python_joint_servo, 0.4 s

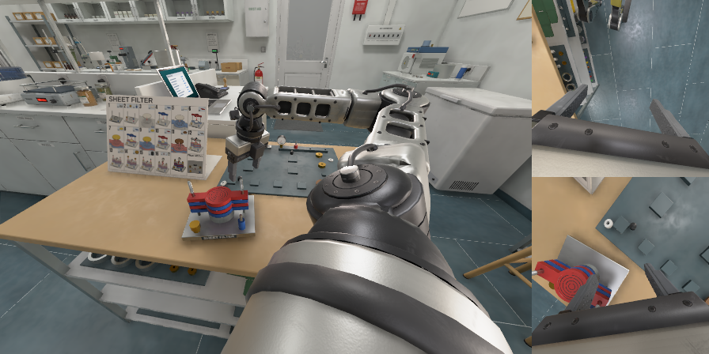R joints 62 100 -56 122 -91 82 39, 342 -435 919, 23 -6 -97, -26 -97 0, 81. L joints 137 40 -100 82 124 -115 47, 406 224 1171, 0 0 -100, 0 100 0, 110. Torso joints 324. Base. Head -62 36. Camera 81 -77 1212, 38 -71 -59, -88 -47 0
right.servo_j([1.078, 1.750, -0.973, 2.127, -1.584, 1.433, 0.673])
right.gripper.move(0.081)
left.servo_j([2.383, 0.701, -1.739, 1.434, 2.159, -2.002, 0.814])
left.gripper.move(0.110)
torso.move(0.324)
base.move(0.000, 0.000, 0.000)
head.move(-1.082, 0.629)

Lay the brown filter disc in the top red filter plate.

right.servo_j([1.130, 1.935, -1.114, 2.118, -1.505, 1.361, 0.484])
left.servo_j([2.382, 0.702, -1.739, 1.437, 2.158, -2.000, 0.815])
